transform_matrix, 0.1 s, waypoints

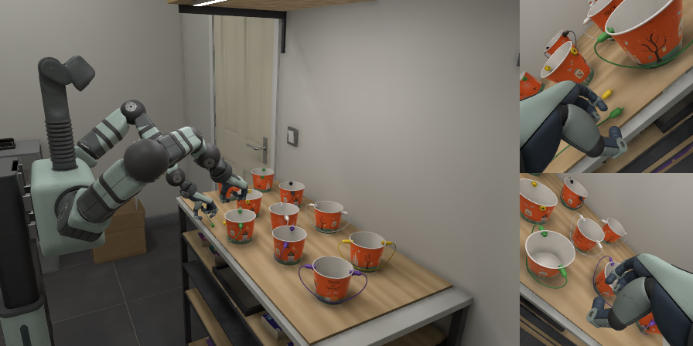R 495 -195 213, 0 17 -99, 100 -1 0, 14, tips 14 21 90, 14 58 92, 6 37 62, -9 34 55. L 502 60 45, 0 -17 -98, -100 1 0, 17, tips 14 -18 90, 14 -58 91, 6 -36 62, -8 -34 55. Base. Camera 32 -1183 677, 46 83 -32, 88 -48 2
right matrix: 0.007 1.000 -0.004 0.495 0.986 -0.006 0.170 -0.195 0.169 -0.005 -0.986 0.213; gripper: 0.014; thumb: 0.014 0.021 0.090; index: 0.014 0.058 0.092; middle: 0.006 0.037 0.062; ring: -0.009 0.034 0.055
left matrix: -0.012 -1.000 -0.003 0.502 -0.985 0.012 -0.175 0.060 0.175 0.001 -0.985 0.045; gripper: 0.017; thumb: 0.014 -0.018 0.090; index: 0.014 -0.058 0.091; middle: 0.006 -0.036 0.062; ring: -0.008 -0.034 0.055
base: 0.000 0.000 0.000

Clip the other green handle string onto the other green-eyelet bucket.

right matrix: 0.006 1.000 0.000 0.496 0.985 -0.006 0.174 -0.196 0.174 -0.001 -0.985 0.213; thumb: 0.014 0.021 0.091
left matrix: 0.002 -1.000 -0.005 0.504 -0.983 -0.001 -0.182 0.060 0.182 0.005 -0.983 0.045; gripper: 0.011; thumb: 0.014 -0.023 0.089; index: 0.015 -0.052 0.089; middle: 0.006 -0.036 0.060; ring: -0.008 -0.034 0.054
